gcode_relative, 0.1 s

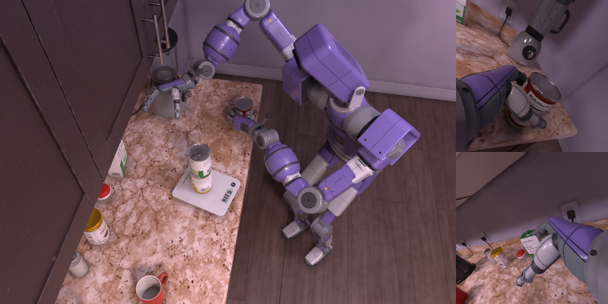R 581 -384 252, 69 53 -49, 65 -75 11, 96, tips 15 -12 123, 22 105 124, 4 106 125, -12 107 122. L 232 -352 58, -61 -69 -39, -75 66 0, 79, tips 15 3 125, 21 -89 125, 4 -93 125, -13 -96 122. Camera 963 569 1377, -34 -48 -81, -82 58 0

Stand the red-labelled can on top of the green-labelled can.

T1 G91 G1 X0.0 Y0.1 Z0.0
T2 G91 G1 X0.0 Y0.0 Z0.0 A0.0 B0.0 C0.0 S73.3
T2 M100 (thumb) 0.0 -1.8 0.1
T2 M100 (index) 0.0 -1.7 0.0
T2 M100 (middle) 0.0 1.7 0.0
T2 M100 (ring) 0.0 1.3 0.0
